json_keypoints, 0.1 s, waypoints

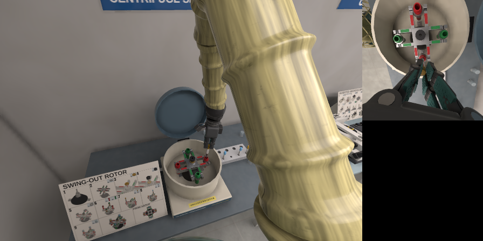R 595 -320 279, 0 1 -100, 91 -40 0, 11. Base. Camera 133 -25 854, 75 -23 -62, -29 -96 0
{"arm": {"points": [595.1, -320.5, 399.3, 581.4, -313.4, 279.3, 609.5, -325.8, 279.3]}, "base": [0.0, 0.0, 0.000]}

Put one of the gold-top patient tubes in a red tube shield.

{"arm": {"points": [595.1, -320.9, 389.6, 586.3, -315.9, 269.6, 604.5, -324.2, 269.6]}, "base": [0.1, 0.1, 0.000]}
